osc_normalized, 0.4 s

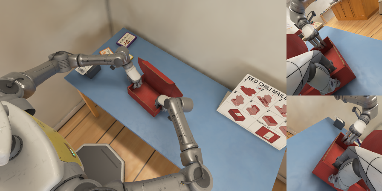R 621 -114 865, 0 0 -100, -1 100 0, 3, tips 17 40 133, 24 59 135, 5 60 135, -11 60 131. L 619 119 864, 0 0 -100, 0 100 0, 3, tips 17 -40 134, 26 -59 135, 6 -60 135, -11 -60 131. Base. Camera 239 -295 1828, 34 29 -89, 70 -71 3

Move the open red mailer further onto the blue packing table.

[-0.004, 0.005, -0.049, 0.000, 0.000, 0.000, 1.00, 0.000, 0.000, 0.000, 0.000, 0.000, 0.000, 0.000, 0.000, 0.000, 0.000, 0.000, 0.000, -0.004, 0.001, -0.051, 0.000, 0.000, 0.000, 1.00, 0.000, 0.000, 0.000, 0.000, 0.000, 0.000, 0.000, 0.000, 0.000, 0.000, 0.000, 0.000, 0.000, 0.000, 0.000]
